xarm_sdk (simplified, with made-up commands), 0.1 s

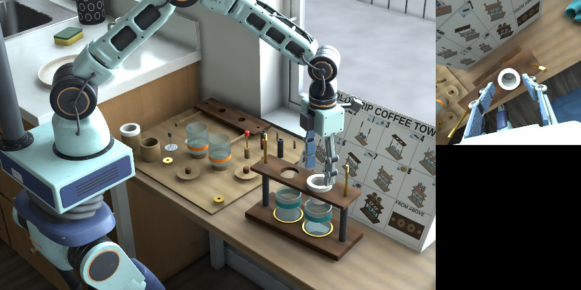R 416 -423 942, 1 1 -100, -31 -95 -1, 74. Base. Camera -689 -1292 1881, 57 63 -53, 73 -69 -4
arm.set_servo_cartesian([415.8, -423.3, 942.0, -179.5, -0.2, -17.9])
arm.set_gripper_position(454)
base.move(0.0, 0.0, 0.0)

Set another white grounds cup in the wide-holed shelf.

arm.set_servo_cartesian([418.3, -396.9, 980.5, -179.6, 0.1, -17.6])
